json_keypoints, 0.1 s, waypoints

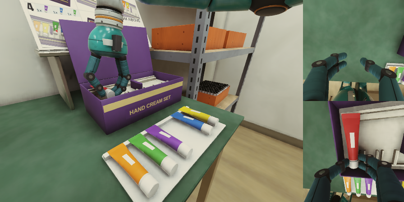R 520 -67 100, -2 15 -99, 29 -95 -15, 18, tips 0 -17 145, 12 17 146, -12 18 146. L 419 183 145, -1 0 -100, 32 -95 0, 31, tips 0 25 145, 12 -24 146, -12 -24 146. Base. Head -25 25. Camera 192 -39 215, 82 -38 -42, -42 -91 0
{"right": {"points": [522.4, -85.3, 218.2, 514.4, -49.4, 102.4, 525.2, -85.3, 96.7], "thumb": [0.0, -17.4, 145.1], "index": [11.5, 17.5, 146.4], "middle": [-11.5, 17.5, 146.2]}, "left": {"points": [420.2, 183.3, 264.7, 427.0, 158.7, 144.7, 410.5, 207.4, 144.8], "thumb": [0.0, 24.8, 145.1], "index": [11.5, -23.7, 146.4], "middle": [-11.5, -23.9, 146.4]}, "base": [0.0, 0.0, 0.000], "head": [-0.438, 0.438]}

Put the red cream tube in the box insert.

{"right": {"points": [522.4, -85.4, 215.2, 516.3, -55.5, 98.4, 523.4, -79.2, 94.7], "thumb": [0.0, -18.4, 145.1], "index": [11.5, 18.5, 146.4], "middle": [-11.5, 18.5, 146.1]}, "left": {"points": [420.7, 182.3, 264.9, 427.4, 157.8, 144.9, 411.1, 206.2, 144.9], "thumb": [0.0, 24.9, 145.1], "index": [11.5, -23.9, 146.1], "middle": [-11.5, -24.0, 146.4]}, "base": [0.2, -0.5, 0.000], "head": [-0.436, 0.438]}
